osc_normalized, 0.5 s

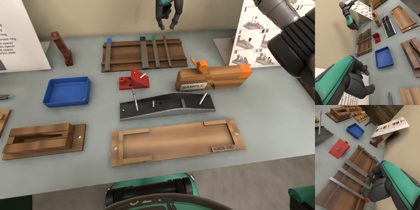R 644 -120 899, 1 -1 -100, 0 100 -1, 8, tips 15 30 125, 16 63 125, 6 44 74, -10 40 66, -22 39 60. L 474 404 970, 1 0 -100, -35 94 -1, 16, tips 15 -25 125, 15 -68 125, 7 -43 74, -10 -41 66, -21 -39 60. Base. Camera 167 -11 1196, 48 -9 -87, -14 -99 3

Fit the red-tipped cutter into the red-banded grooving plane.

[-0.001, -0.040, -0.325, -0.002, 0.002, -0.012, 0.83, 0.000, 0.000, 0.000, 0.000, 0.000, 0.000, 0.000, 0.000, 0.000, 0.000, 0.000, 0.000, 0.000, 0.000, 0.000, 0.000, 0.000, 0.000, 0.000, 0.000, 0.000, 0.69, 0.000, 0.000, 0.000, 0.000, 0.000, 0.000, 0.000, 0.000, 0.000, 0.000, 0.000, 0.000, 0.000, 0.000, 0.000, -0.001, -0.002, 0.000]
